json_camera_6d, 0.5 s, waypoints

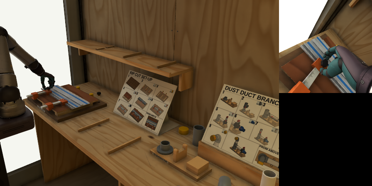R -664 -41 2023, 1 93 37, 52 -32 79, 38, tips 14 20 124, 24 73 125, 7 73 125, -10 41 66, -21 40 59. Base. Camera 811, -1 -93 -37
{"arm": {"position": [-0.664, -0.041, 2.023], "rotation": [-0.853, -0.188, 0.488, 0.523, -0.317, 0.791], "gripper": 0.038, "thumb": [0.014, 0.020, 0.124], "index": [0.024, 0.073, 0.125], "middle": [0.007, 0.073, 0.125], "ring": [-0.010, 0.041, 0.066], "little": [-0.021, 0.040, 0.059]}, "base": [0.000, 0.000, 0.000]}

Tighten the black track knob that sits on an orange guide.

{"arm": {"position": [-0.661, -0.040, 2.023], "rotation": [-0.853, -0.188, 0.488, 0.523, -0.317, 0.791], "gripper": 0.010, "thumb": [0.015, 0.034, 0.124], "index": [0.024, 0.064, 0.125], "middle": [0.007, 0.063, 0.125], "ring": [-0.010, 0.041, 0.066], "little": [-0.021, 0.039, 0.059]}, "base": [0.000, 0.000, 0.000]}
